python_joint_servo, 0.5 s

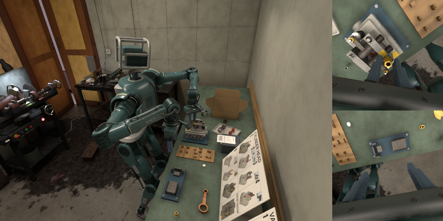R joints 130 77 -110 115 107 -104 39, 359 -361 283, -1 1 -100, -2 -100 -1, 80. L joints 95 25 -96 109 93 -85 -151, 390 49 151, 0 0 -100, -82 -58 0, 24. Torso joints 451. Base. Camera 551 -1034 882, -26 82 -51, 96 27 -6
right.servo_j([2.262, 1.346, -1.920, 2.007, 1.860, -1.809, 0.687])
right.gripper.move(0.080)
left.servo_j([1.650, 0.441, -1.681, 1.911, 1.615, -1.478, -2.632])
left.gripper.move(0.024)
torso.move(0.451)
base.move(0.000, 0.000, 0.000)

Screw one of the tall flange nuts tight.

right.servo_j([2.265, 1.344, -1.918, 2.004, 1.863, -1.812, 0.687])
left.servo_j([1.670, 0.439, -1.692, 1.906, 1.632, -1.467, -1.641])
torso.move(0.449)
